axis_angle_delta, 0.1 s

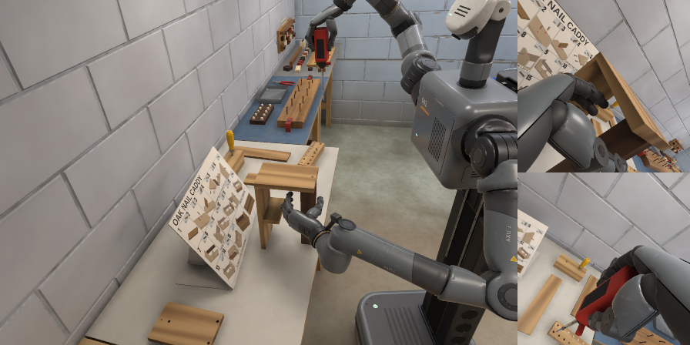R 392 -337 564, 0 0 -100, 94 -34 0, 35, tips 17 22 123, 26 74 124, 6 74 125, -15 70 121. L 490 67 231, -22 -97 -1, -97 22 2, 72, tips 17 -2 124, 28 -90 125, 6 -91 125, -16 -91 121. Base. Camera 560 871 892, 6 -82 -57, -100 -2 -8

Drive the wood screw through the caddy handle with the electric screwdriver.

right position: 0.0 0.0 0.1; gripper: 2.0; thumb: 0.7 5.0 -2.5; index: 0.0 -2.0 -0.5; middle: 0.0 -2.6 -1.2; ring: -0.2 -0.5 -0.1
left position: -0.2 -1.0 0.0; rotation: 1.00 0.01 0.05 0.3; thumb: 0.0 0.0 0.0; index: 0.0 0.0 0.0; middle: 0.0 0.1 0.0; ring: 0.0 0.0 0.0
base: 0.0 0.0 0.0
